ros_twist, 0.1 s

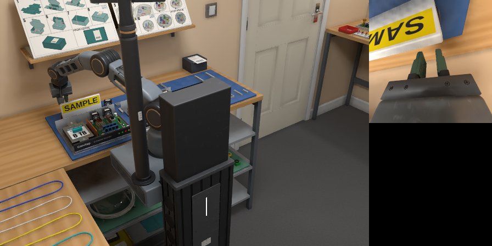R 675 224 962, 31 -1 -95, 12 99 2, 24. Base. Camera -1031 608 1810, 72 -46 -52, -55 -83 -2

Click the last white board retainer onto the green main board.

twist: {linear: {x: 0.035, y: -0.010, z: -0.078}, angular: {x: -0.09, y: 0.43, z: 0.35}}
gripper: {position: 0.024}
cmd_vel: {linear: {x: 0.000, y: 0.000}, angular: {z: 0.00}}
